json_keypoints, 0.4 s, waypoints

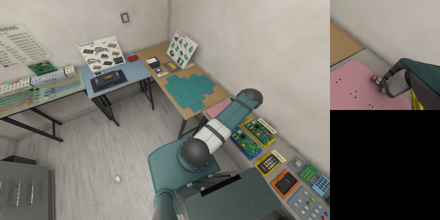R 330 -653 830, 13 3 -99, 19 -98 0, 1, tips 15 35 124, 16 58 125, 7 44 67. Base. Camera 6 150 1684, 51 -18 -84, -32 -95 0
{"arm": {"points": [314.2, -656.3, 949.1, 327.6, -642.8, 830.1, 331.6, -663.5, 830.1], "thumb": [15.4, 35.0, 123.9], "index": [16.2, 58.0, 125.2], "middle": [6.6, 44.1, 67.1]}, "base": [0.0, 0.0, 0.000]}

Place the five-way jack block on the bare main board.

{"arm": {"points": [313.3, -656.4, 986.2, 325.9, -643.2, 867.2, 329.8, -662.8, 867.1], "thumb": [16.2, 42.9, 121.6], "index": [17.7, 49.6, 122.0], "middle": [6.6, 44.2, 63.0]}, "base": [-0.1, 0.0, 0.000]}
